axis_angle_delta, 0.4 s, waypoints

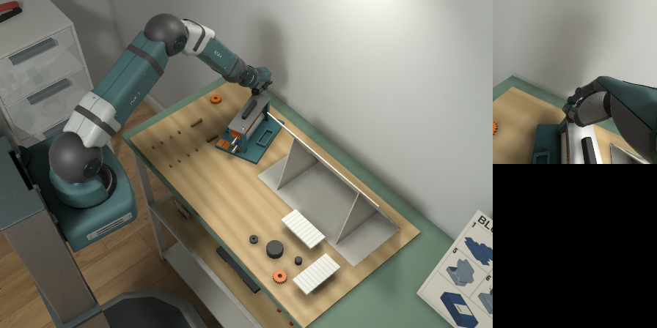R 696 230 143, 1 27 -96, 100 -3 0, 0, tips 29 46 120, 28 52 124, 5 61 125. Base. Camera -60 -895 1467, 33 52 -78, 83 -56 -2

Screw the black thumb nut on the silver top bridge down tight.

position: -0.3 -0.3 -0.1; rotation: -0.15 0.63 -0.76 0.4; gripper: 3.6; thumb: -1.6 -2.7 0.5; index: -0.6 1.9 0.1; middle: -0.1 1.0 0.0
base: 0.0 0.0 0.0
